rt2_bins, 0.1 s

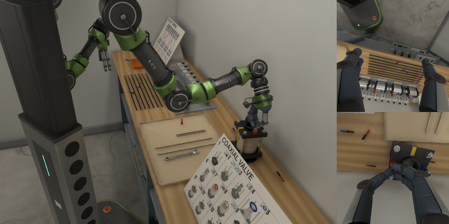R 484 -579 1072, 0 1 -100, 46 89 1, 0, tips 0 -8 145, 12 6 145, -12 8 147. L 415 319 1123, 0 0 -100, 42 91 0, 126, tips 0 75 145, 12 -74 147, -12 -74 147. Base. Camera -518 -900 1780, 65 52 -55, 63 -78 1

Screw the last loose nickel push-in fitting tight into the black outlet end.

0 129 128 127 128 127 174 254 128 125 129 128 134 131 128 129 128 128 128 128 128 128 128 0 128 128 128 128 128 128 128 128 128 128 128 128
